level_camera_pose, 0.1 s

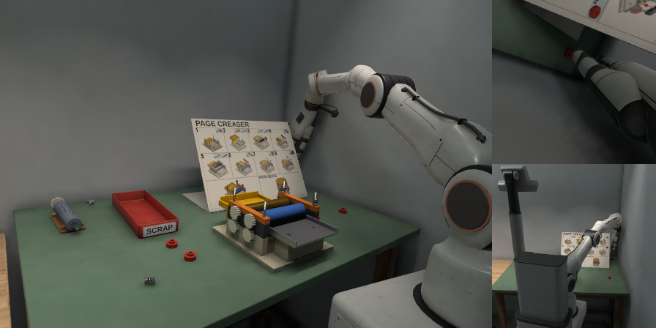R 296 164 1298, 52 59 62, -78 62 7, 42, tips 79 148 105, 38 204 137, 6 218 145, -25 206 138, -57 174 121. Base. Camera 335, 2 20 98, 100 -8 0
R574541575552559562422562507042t500500500i500500500m500500500r500500500l500500500 B500500500

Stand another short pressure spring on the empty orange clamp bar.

R573541576552558563422562507042t500501500i500500501
